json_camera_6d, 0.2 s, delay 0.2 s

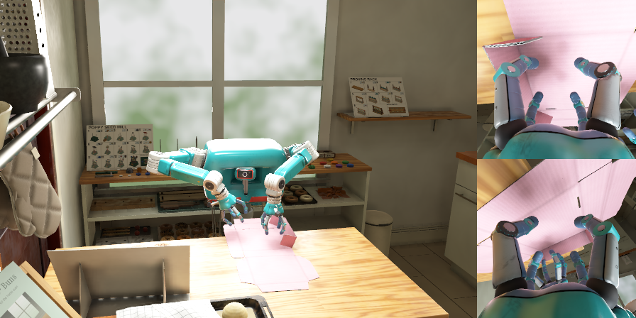R -4 263 2035, 50 79 36, 76 -60 25, 74, tips 0 -44 123, 43 0 123, 0 44 123, -44 0 123. L 150 307 1978, -2 97 26, -64 18 -75, 73, tips 0 43 123, 43 0 123, 0 -43 124, -43 0 123. Base. Camera 891, 2 -96 -27
{"right": {"position": [-0.004, 0.263, 2.035], "rotation": [-0.411, -0.153, 0.899, 0.763, -0.597, 0.248], "gripper": 0.074, "thumb": [0.000, -0.044, 0.123], "index": [0.043, 0.000, 0.123], "middle": [0.000, 0.044, 0.123], "ring": [-0.044, 0.000, 0.123]}, "left": {"position": [0.150, 0.307, 1.978], "rotation": [0.771, 0.178, -0.611, -0.636, 0.185, -0.749], "gripper": 0.073, "thumb": [0.000, 0.043, 0.123], "index": [0.043, 0.000, 0.123], "middle": [0.000, -0.043, 0.124], "ring": [-0.043, 0.000, 0.123]}, "base": [0.000, 0.000, 0.000]}

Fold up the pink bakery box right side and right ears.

{"right": {"position": [-0.064, 0.279, 2.083], "rotation": [-0.154, -0.253, 0.955, 0.658, -0.748, -0.092], "gripper": 0.074, "thumb": [0.000, -0.043, 0.123], "index": [0.044, 0.000, 0.124], "middle": [0.000, 0.043, 0.124], "ring": [-0.044, 0.000, 0.123]}, "left": {"position": [0.129, 0.367, 1.993], "rotation": [0.804, 0.168, -0.570, -0.595, 0.203, -0.778], "gripper": 0.073, "thumb": [0.000, 0.043, 0.123], "index": [0.044, 0.000, 0.123], "middle": [0.000, -0.043, 0.123], "ring": [-0.043, 0.000, 0.123]}, "base": [0.000, 0.000, 0.000]}
